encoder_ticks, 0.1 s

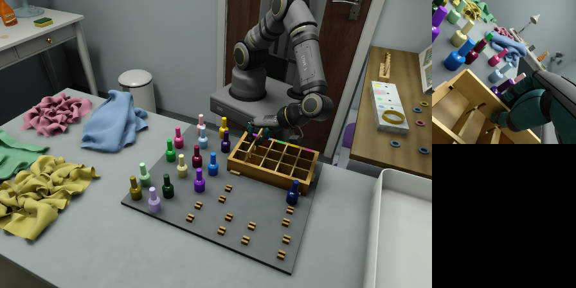R joints -72 33 -18 97 -26 88 140, 333 225 869, 4 -22 -97, 23 -95 23, 1, tips 13 33 104, 18 47 105, 4 47 105. Torso joints 472. Base. Camera 948 589 1439, -59 -50 -64, -65 76 1
1226,2423,1841,3155,1755,3044,3636,1,13,33,104,18,47,105,4,47,105,472,0,0,2048

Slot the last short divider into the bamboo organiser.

1226,2429,1843,3154,1757,3039,3639,1,13,37,103,18,44,104,4,47,104,472,0,0,2048
